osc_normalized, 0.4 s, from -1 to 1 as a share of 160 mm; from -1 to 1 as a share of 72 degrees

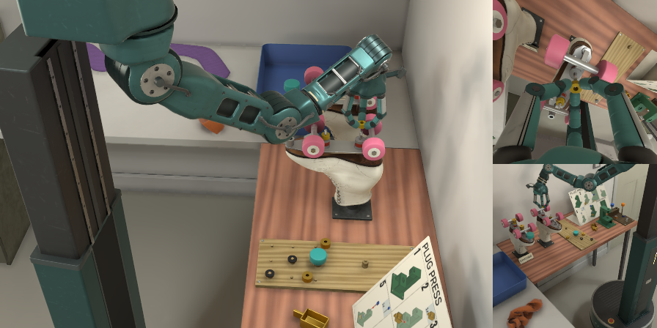R 444 439 307, -1 0 -100, 7 -100 0, 14, tips 0 -15 152, 14 8 152, -13 8 152. Base. Camera 466 -884 1261, -18 75 -64, 98 22 -2

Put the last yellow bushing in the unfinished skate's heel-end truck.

[0.003, 0.006, -0.017, 0.000, 0.000, 0.000, 0.99, 0.000, 0.000, 0.000, 0.000, 0.000, 0.000, 0.000, 0.000, 0.000, 0.000, 0.000, 0.000]
